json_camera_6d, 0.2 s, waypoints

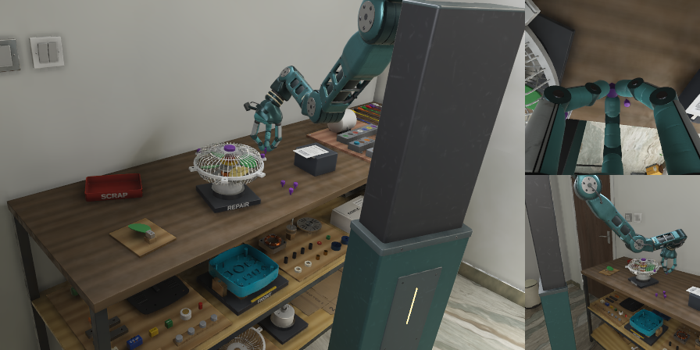R 12 -97 1513, -7 90 44, 91 -11 39, 8, tips 0 -13 151, 11 6 152, -10 6 151. Base. Camera 1530, 7 -90 -44
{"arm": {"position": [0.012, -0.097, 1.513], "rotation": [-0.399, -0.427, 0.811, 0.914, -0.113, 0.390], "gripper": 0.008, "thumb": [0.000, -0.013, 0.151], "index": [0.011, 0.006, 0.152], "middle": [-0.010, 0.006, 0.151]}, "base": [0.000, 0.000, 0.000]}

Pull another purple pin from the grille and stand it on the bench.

{"arm": {"position": [0.074, -0.040, 1.549], "rotation": [-0.393, -0.428, 0.814, 0.917, -0.113, 0.383], "gripper": 0.000, "thumb": [0.000, 0.000, 0.144], "index": [-0.008, -0.005, 0.140], "middle": [0.007, -0.003, 0.140]}, "base": [0.000, 0.000, 0.001]}
